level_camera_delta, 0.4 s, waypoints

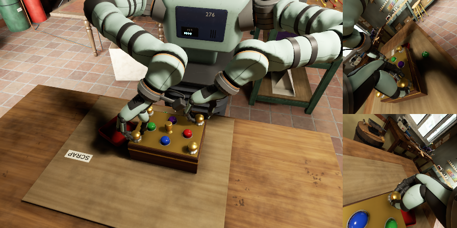R -100 444 380, 0 100 -1, -95 0 -31, 17, tips 12 24 104, 20 54 105, 5 54 104. L 72 444 438, 0 100 0, 99 0 12, 27, tips 13 -20 104, 20 -59 105, 5 -60 105. Base. Camera 558, -1 70 71, 100 2 0

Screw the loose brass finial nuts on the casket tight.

R499501499500500500485t505517495i498492497m500495498 L499500500500500500497t500498500i500503500m500504500 B500500500
